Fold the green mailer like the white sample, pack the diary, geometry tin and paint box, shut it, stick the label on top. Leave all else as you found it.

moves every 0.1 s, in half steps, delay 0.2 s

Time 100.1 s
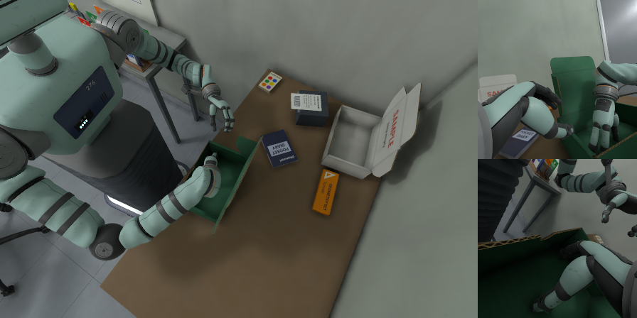C565 R478696330501600503508497600081t513490603i518589604m503590605e418661267 L487666356499559419424552539040t512487605i518434606m504434606e431684455

hold
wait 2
R497474499494500490500t499512503i500493501m500494501 Lt500503500i500497500m500497500
R497430499486500477500t500517502i500488501m500490500 Lt500509500i500491500m500491500
R493398503488500475500t500515501i500486501m500489500 Lt500514500i500486500m500486500
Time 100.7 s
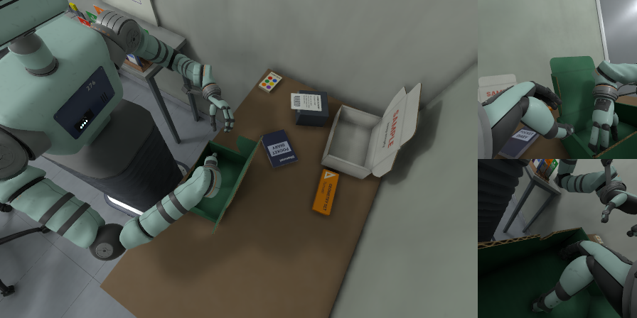C565 R478696329502600502507498600081t513491603i518589604m503589605e418661265 L487666356499559419424552539040t512487605i518434606m504434606e431684455

R484396502492502480500t500510500i500488500m500489500 L493496499501502497500t500517500i500484500m500483500
R478416489498510486500t500508500i500488500m500488500e496470474 L489496489511514489500t500516498i500485498m500484499e528484506
R479438476508518493500t500502500i500496500m500489500 L485496478520526479500
R480462463520526501500t500502500i500495500m500495500 L483494470524530475500
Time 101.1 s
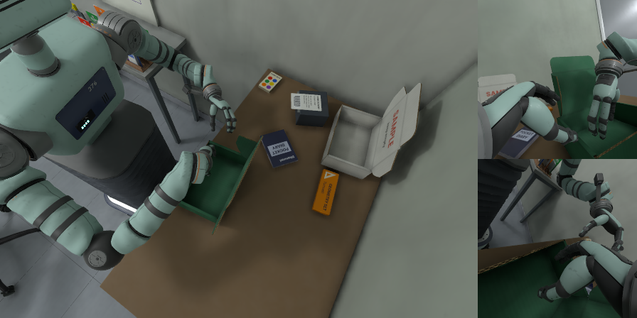C565 R477676329519598494510504599053t513508605i518572605m503575606e419651259 L486666356498560420426553541073t512503605i518417606m503418606e433682455

R477480455528532506500t500498500i500499500 L482494471524532475500
R476490452531534507500t500511498i500491499m500497499 L480494472524532475500
R473492450529534508500t500500499i500499500m500498500 L480492472524532475500
R473492450529536508500t500505499i500496499m500496499 L480492472524532475500
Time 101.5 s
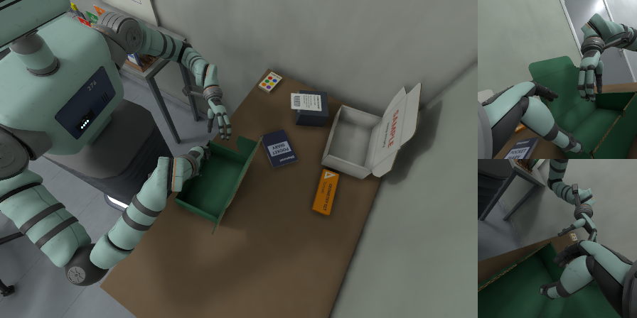C565 R473668321518598505531489595044t513510605i518567605m504568606e408654250 L483666350494574433448555566081t512510603i518414605m503411605e448673457

R475492450529536508500t500497500i500503500m500499500 L480494472524532475500
R476492452532534509500m500501500 L478494472524532475500
R474492452531534507500e425526485 L478494472524532475500e557466459
R473492450529536508500m500501500e422526489 L480494472524532475500e555468454
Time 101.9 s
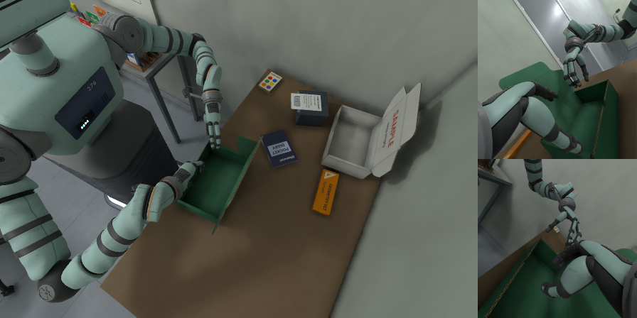C565 R467667311517596523556472578037t513514604i518564605m504565605e391659243 L479666344495586450477548585081t512511603i518414605m503411605e463663452

R473494450529536508500 L478494472524532475500e553464450
R474494452529536508500 L478494472524530475500e551462445
R477494453529536508500 L478494472524530475500e547464440
R482496451531534507500 L481496473525532477500e542464438
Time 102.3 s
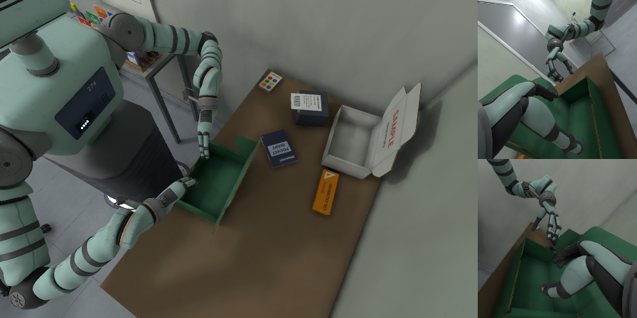C565 R462665300520590540576460552040t513513604i518566605m504566605e373663240 L475665339503594467508533594081t512511603i518414605m503411605e474655442

R490500450531534507500 L482496471525532477500
R501506445529536508500 L483498464521528478500
R514510438529536508500 L486502454517522482500
R524512436529536508500 L496510432511512489500
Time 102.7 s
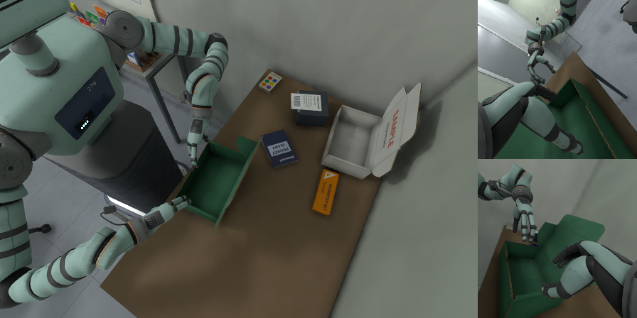C565 R459665289528580553588456519040t513513604i518566605m504566605e360666242 L471665332515597483535511593081t512511603i518414605m503411605e483647427

R528514437529536508500 L505522416
R532516440529536508500 L511548431
R536516446526534506500 L512574456
R551516455517522504500e538522515 L513590479e468568489
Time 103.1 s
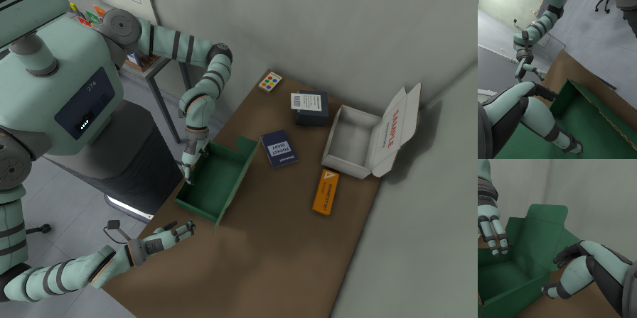C565 R465668275539569561591462485040t513513604i518566605m504566605e357670245 L471670317521597489542501591081t512511603i518414605m503410605e484648410

R564516465 L510594494
R567516484 L507580501497500499500
R560512504 L503558501
R541506526 L501536502
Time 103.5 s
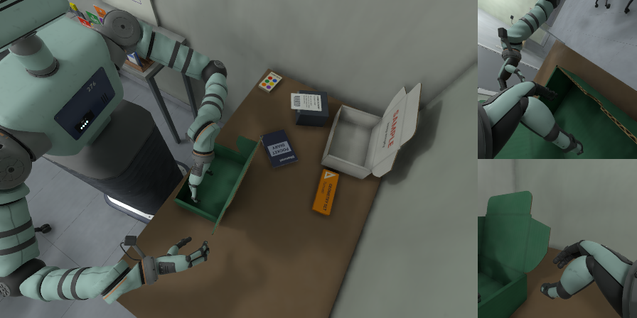C565 R477672265546563563589467469040t513513604i518566605m504566605e367673247 L474690312520597489542502591081t512511603i518414605m503410605e477661409

R524502544 L497520503
R515500552 L497514503
R513498549 L499516503t502500501i501497499
R509500529 L502516504
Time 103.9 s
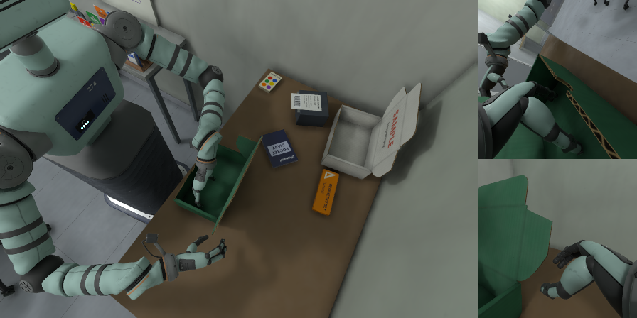C565 R485674271546563563589466469040t513513604i518566605m504566605e374675250 L474696312521597488543502590081t511511603i517413605m503410605e475664409

R504500509 Lt504499501i502496499
Lt505499501i503496499
L501516502
Lt506499500i503497499m500500501
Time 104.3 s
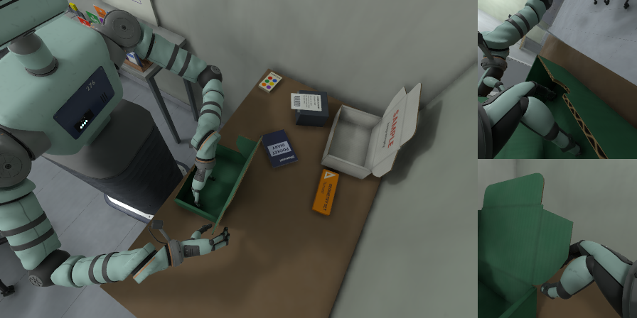C565 R486674276546563563589466469040t513513604i518566605m504566605e376676252 L474697312521597488543502590081t510511603i516412604m503410605e475664409

hold
R503498501 Lt507499500i503498499
R504500498 Lt508498501m501500501
R502498499 Lt509498501
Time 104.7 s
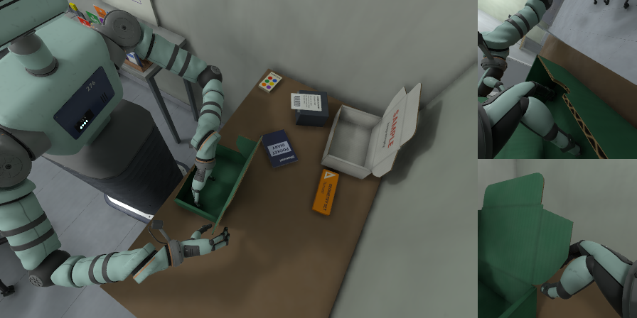C565 R487674276546563562589466469040t513513604i518566605m504566605e376676252 L474697312522597487543502590081t510512602i518410604m503410605e475664409

Lt510497501
Lt509497501
Lt509496501
Lt510496501
Lt510495501m500500501
Lt511495501i501499499
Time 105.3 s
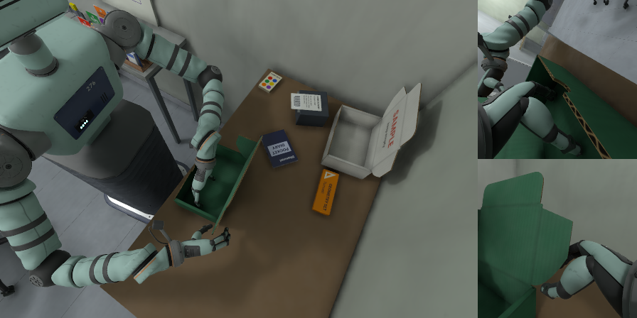C565 R487674276546563562589466469040t513513604i518566605m504566605e376676251 L474696312522597487543502590081t511511602i518411604m504410605e475664409

R494498502498500496500 Lt511494501
R476496505495500487500 Lt511495501
R460496508492502480500 Lt512496500m500501501
R454494508491502478500e448526521
R455496512490500480500e451522522 Lt511496500
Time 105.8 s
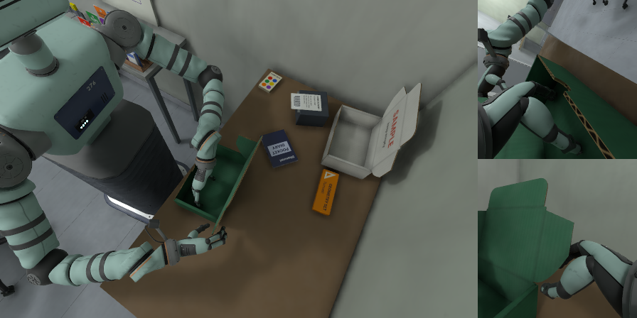C565 R482674277552561560585457470040t513513604i518566605m504566605e370679253 L474696312522597488543502590081t511511603i518410604m504409605e476664409

R461498520495502487500 Lt512496501
R466494529498506496500 Lt510496501
R473488535500506500500 Lt509495501m499501500
R484482541500506500500i501497500 Lt508494501i500499499
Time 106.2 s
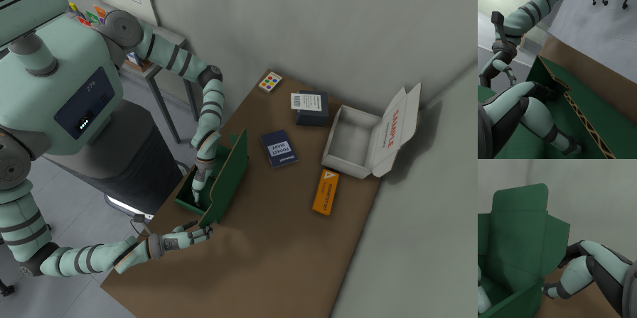C565 R474674281559559555580448470042t513513604i517568605m504566605e360684260 L474696312522597487543502590081t513511602i518411604m504410605e476664409

R495480545500508500500i501495500 Lt507494501
R506480545500508500500 Lt506494501m500501501
R517484543500508500500i502494500 Li501499499
R526486543499510498500i502495500 Li501499499
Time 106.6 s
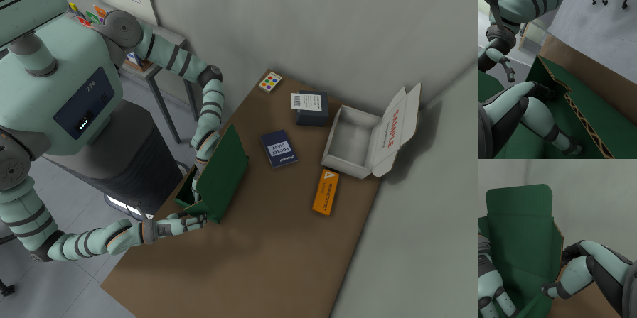C565 R472670288562559551578448464041t513513604i516567605m504566605e361690270 L474696312522597488543501590081t512511602i518411604m503410605e476664409

R534490540500510500500 Li501499499
R541496531500510500500i502499500 Li501499499
R543502521500512500500 Lt506495501i501499499
R544504512500512500500i502502501e541504533 Li501498499m501502501
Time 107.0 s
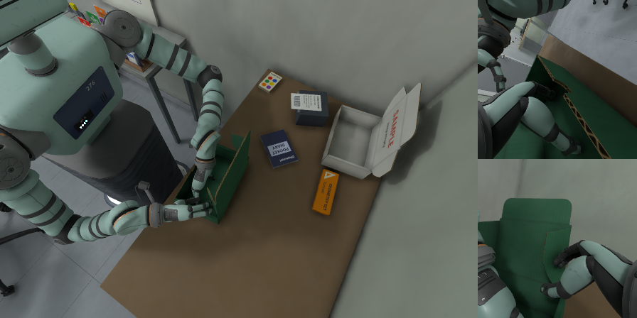C565 R478669296567559546574448458038t513513604i517562605m504566605e370695282 L474696312522597488543502590081t512511602i518411604m503410605e476664409

R546502501501508502500i500503501e539494499
R540500492501504502500i499503500e534490488 Li501498498
R524500495m500502501 Li501497498m501503501
Rm500504501
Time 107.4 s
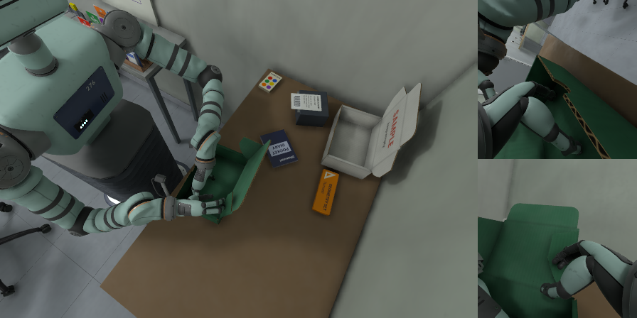C565 R487669296570559541572448453039t513513604i518565606m503563604e378695285 L474696312522597488543502590081t512511602i518411604m503409605e475664409

Li501497498
R490498497500496500500m500505501
R452496494500488500500 Li502497498
R416494485500480500500m500505501 Li502497498m501504501
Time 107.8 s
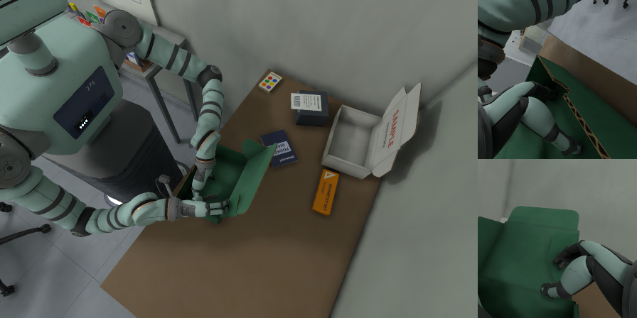C565 R487669296569559542572448454040t513513604i518566605m504564605e378695284 L474696312522597488543502590081t512511602i518410604m503409605e475664409

R407492462500476500500 Li501497498
R410490455500476500500m500499500 Li501497498
R405488478500484500500 Li501497498
R413488503 Li501496498m501505501
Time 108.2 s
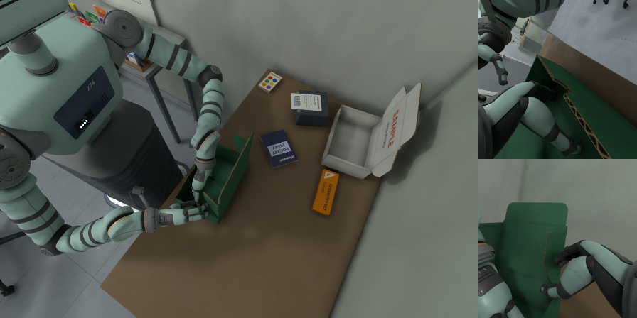C565 R468668289562559552578448465042t513513604i518566605m504568606e358688265 L474696312522597488543501590081t512511602i518410604m503409605e476664409

R450492510
hold
Li501496498
R500500500
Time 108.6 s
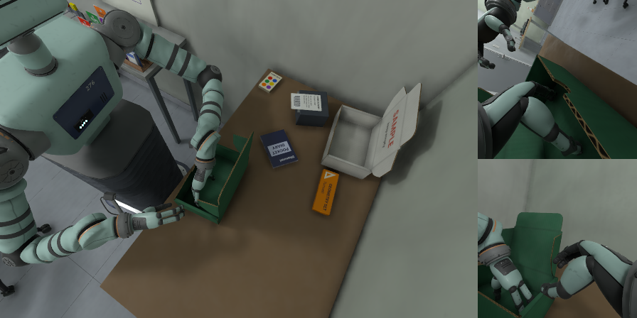C565 R456666290561559553579448467041t513513604i518566605m504566606e346685263 L474696312522597488543501590081t512511602i518410604m503410605e475664409

hold
Lt505495501i501496498m501505501
hold
Lm501506501
R495496498 L504518500i501496497
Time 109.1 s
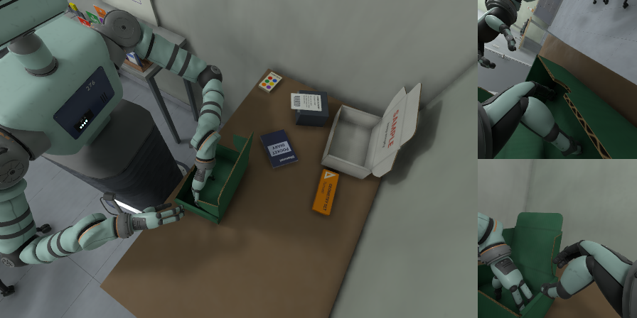C565 R456666290561559553579448468041t513513604i518566605m504566606e346684263 L474696312522597488543501590081t512511602i518409604m503410605e476664409

R486492493 L511518495
R480488489 L517518493i500496497
R477488486 L522518491
R482492488 L523518488
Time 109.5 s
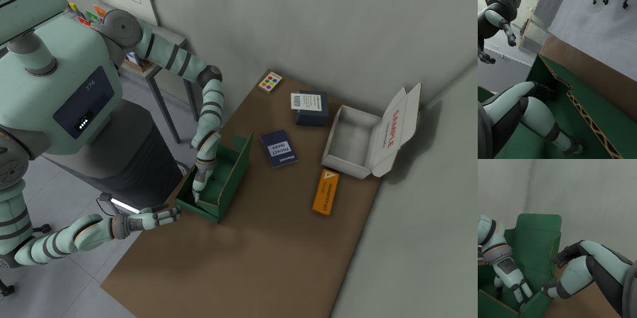C565 R453665289561559553579448468041t513513604i518566605m504566606e343682262 L475696311522597489543501590081t516512602i519408603m505411605e476663408

L523520488t497493501i500497498
R502498499 Lt496493501i500498498m499502501
L502520506i500501500
L495518509t497494501i500502501m500501501
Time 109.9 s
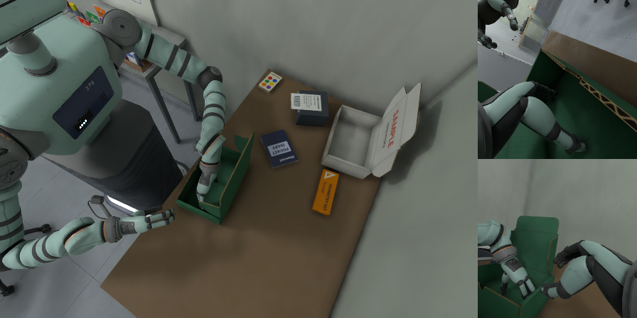C565 R451664287561559554579448468041t513513604i518566605m504566606e340680260 L478696309522597489542501591081t517511602i518408603m504413605e476662405

Lm501501501
L498518505
L500518504i500502500m502501501
Lt501495501i500502501m503500501
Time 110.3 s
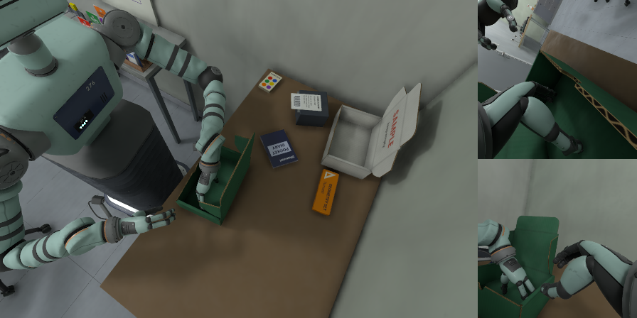C565 R451664287561559554579448468041t513513604i518566605m504566606e340680260 L478696309522597489542501591081t513510602i517410604m502412605e476662406

hold
Li501502501m504500501
hold
L501510502m504500500
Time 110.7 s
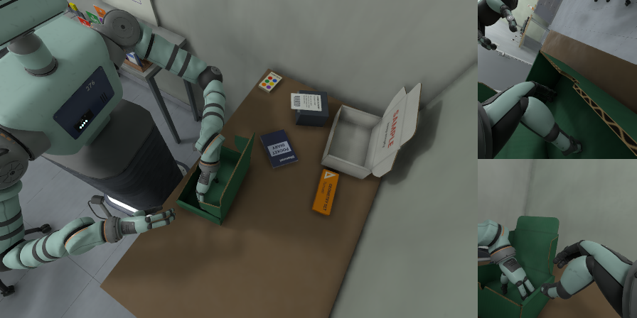C565 R451664287561559554579448468041t513513604i518566605m504566606e340680260 L478696310522597489542501591081t512509602i518410604m502412606e476662406

L501472502497502497500t502496501m504499500
L499426503494502491500m504500500
L494394507494500490500t500501501m500499500
L487390516494498490500t499503501i500499500m498499500e523454508
L486416545494486496500
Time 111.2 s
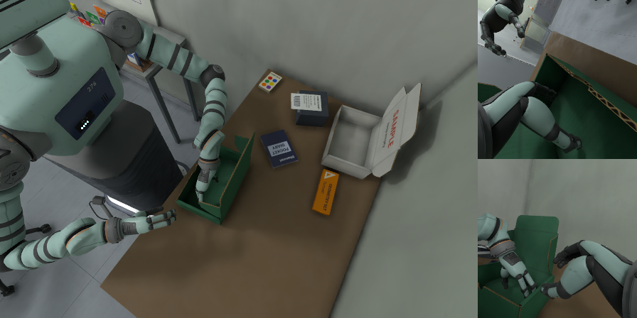C565 R452664287561559554579448467041t513513604i518566605m504566606e339680260 L478686310526596486542501591081t514506603i518412605m506411606e480656407

L488448576494472502500t499503500
L495476599493462505500
L503492609494456507500
L516498608496454510500e477500602
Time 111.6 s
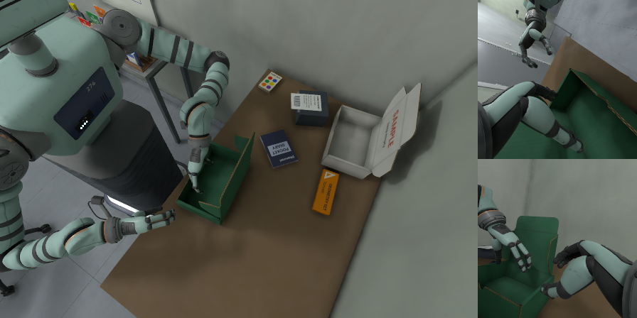C565 R451664287561558554579448467041t513513604i518566605m504566606e339680260 L476670321531594486528505596081t513510603i518412605m504410606e482651421

L530500605496452510500
R498498501 L538502603497452508500
L540500604497452508500
L540500604495450509500
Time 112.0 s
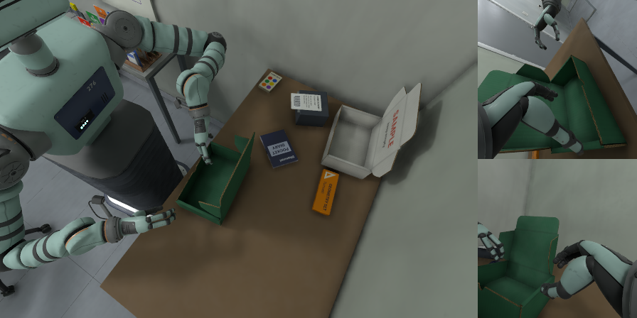C565 R451664287561559554579448468041t513513604i518566605m504566606e339680260 L480670345529595492493510599081t513511603i518412605m504410606e476649444

L543500601495448509500
L554500586496448510500e460472562
L570500566496446510500
L587500529495450509500
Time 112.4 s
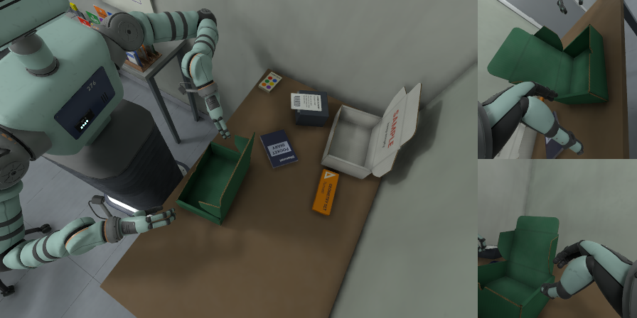C565 R451664287561559554579448468041t513513604i518566605m504566606e339680260 L490670367524597498457513589081t513510603i518412605m504410606e466642462

L602500495496456506500
L605500470498460505500
L602498458498464505500
L600498455495464504500
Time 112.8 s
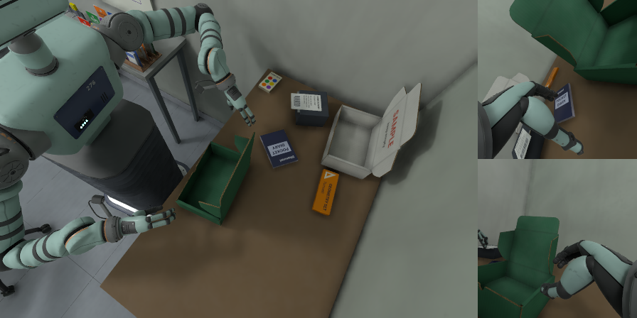C565 R451664287561559553579448468041t513513604i518566605m504566606e339680260 L510670371517598502428512568081t513511603i518412605m504410606e471644455

L598502455495464504500
L594510455495462504500
L588518456496456506500
L576528458496450506500
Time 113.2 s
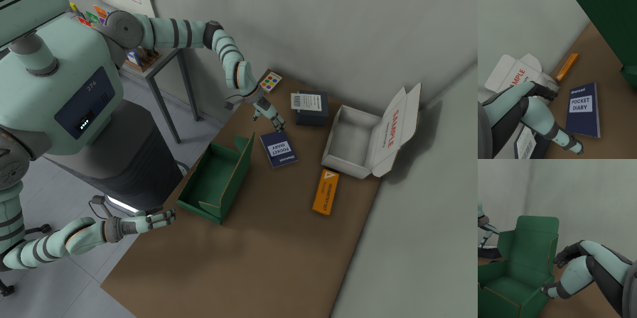C565 R451664287561559553579448468041t513513604i518566605m504566606e339680260 L532671361512599503411509545081t513511603i518412605m504410606e480646436

L567536458494446507500
L563540459492442507500
L556540462494446507500
L532526478497468503500
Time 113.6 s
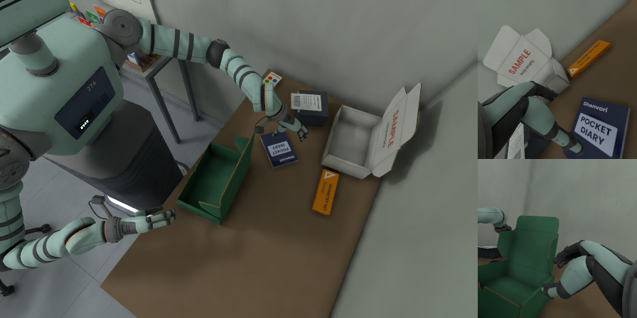C565 R451664287561559553579448467041t513513604i518566605m504566606e339680260 L549678351504600501400504508081t513511603i518412605m504410606e484647412

hold
hold
hold
L498498501
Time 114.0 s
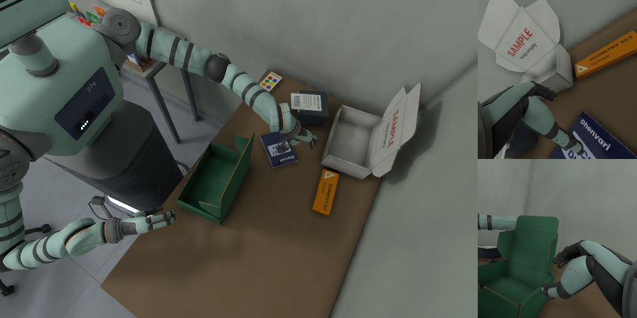C565 R451664287561559554579448467041t513513604i518566605m504566606e339680260 L555682347501600500401501488081t513511603i518412605m504410606e484646404

hold
B499496504
B498484514
B496469527
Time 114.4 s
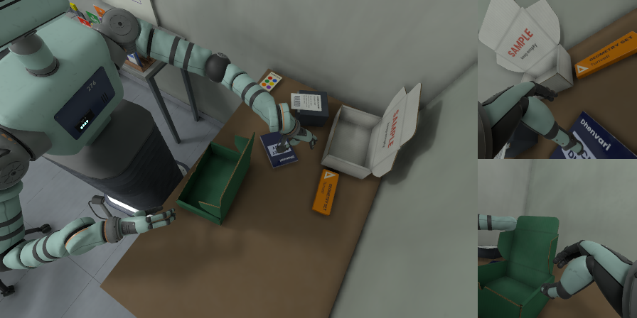C565 R451664287561559554579448468041t513513604i518566605m504566606e339680260 L555682347501600500401501488081t513511603i518412605m504410606e483646403

B494457537
B493450543
B493449543
L499500503500498500500 B494455538
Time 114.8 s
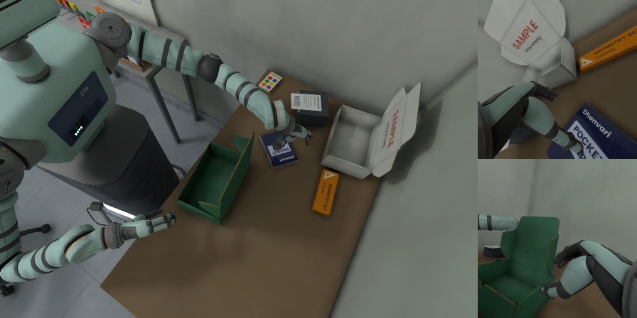C565 R450664282556559559582448475041t513513604i518566605m504566606e342680242 L548682351501600500402501479081t513511603i518412605m504410606e470646400

L502502506 B496468528
B498485514
hold
hold
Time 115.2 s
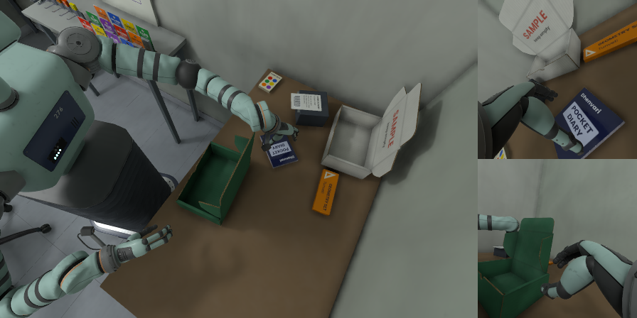C565 R450664274549558565584448483041t513513604i518566605m504566606e346680228 L540682353501600501405501469081t513511603i518412605m504410606e460646396

hold
hold
hold
hold
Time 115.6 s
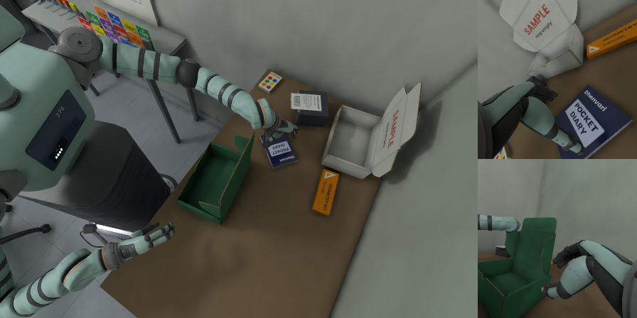C565 R450664276549559564584448484041t513513604i518566605m504566606e345680228 L540683356501600500405501469081t513511603i518412605m504410606e460646396

hold
hold
hold
L494526502
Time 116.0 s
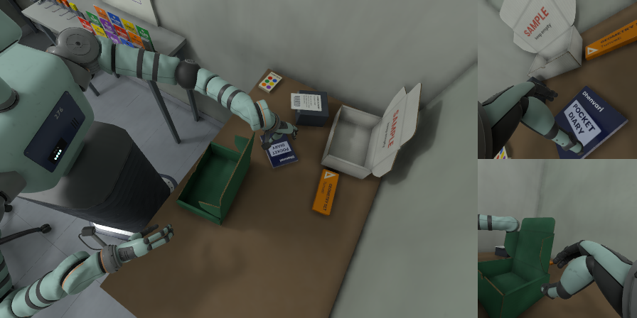C565 R450664275549559564584448483041t513513604i518566605m504566606e345680228 L540682355501600500405501469081t513511603i518412605m504410606e460646396

L494550502
L494536502
L497510503
hold
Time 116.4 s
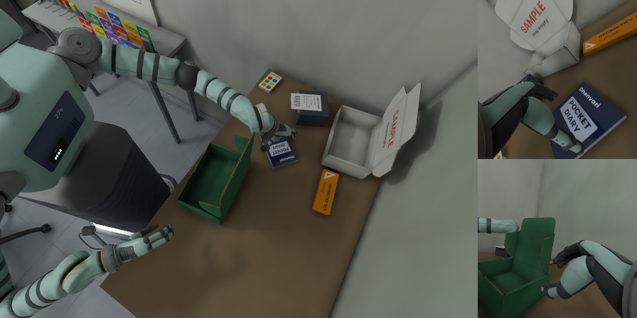C565 R450664276549559564584448483041t513513604i518566605m504566606e345680228 L540690355501600500405501469081t513511603i518412605m504410606e459649396

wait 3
L496496502
hold
L496496502
hold
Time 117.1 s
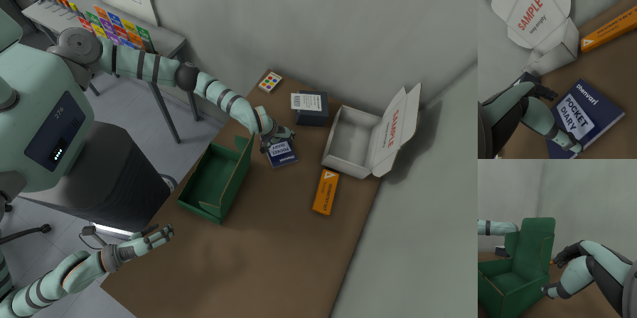C565 R450664276549559564584448483041t513513604i518566605m504566606e345680228 L539690355501600500405501469081t513511603i518412605m504410606e459649396

hold
Lt500501500i500498499m500500499
Lt500506498i500492497m500496498
Lt500513493i499488493m500489493
Lt499517489i500482489m500485490
Lt500514489i500484488m500485488
Lt500509492i500487490m500489492
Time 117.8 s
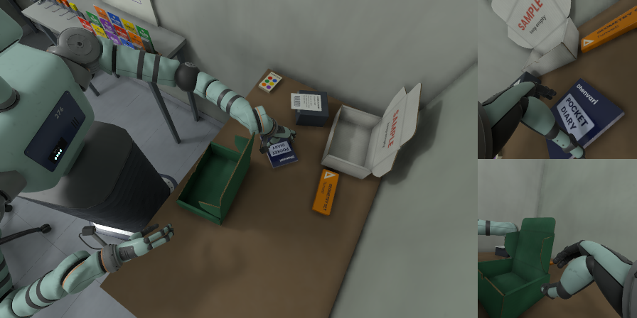C565 R450664276549559564584448483041t513513604i518566605m504566606e345680228 L539690355501600500405501469081t512522597i517403600m504401600e459649396

Li500492492m500493495
Lt499502498i500497496
Lt500501499
L498506501t501496504i500507505m500506504
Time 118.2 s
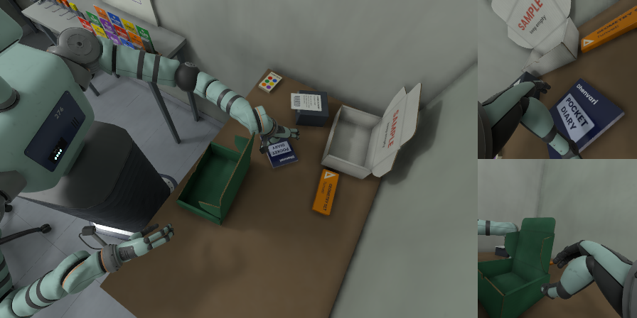C565 R450664276549559564584448483041t513513604i518566605m504566606e345680228 L539690355501600500405501469081t512531590i518390590m504390591e459649396

L498522501i500505504m500506504
L498534501t500496503i500505504m500505504
L497538499t500498501i500504503m500504503
L496528500t500498501m500503503
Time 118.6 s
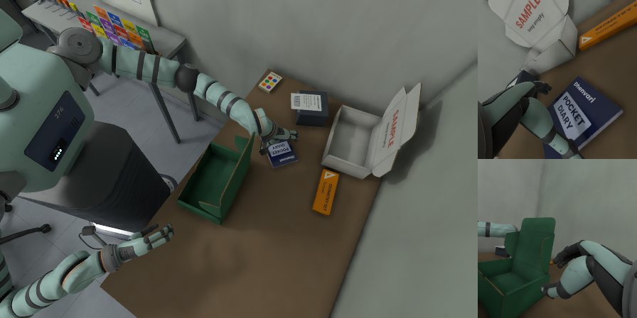C565 R450664276549559564584448483041t513513604i518566605m504566606e345680228 L540695355501600500405501469081t513527593i518395594m504395595e458651395

L496510502t500498502
Lt500497502i500499500m499500500
Lt500496502i500503502m500503501
Lt500490505i500509504m500506502
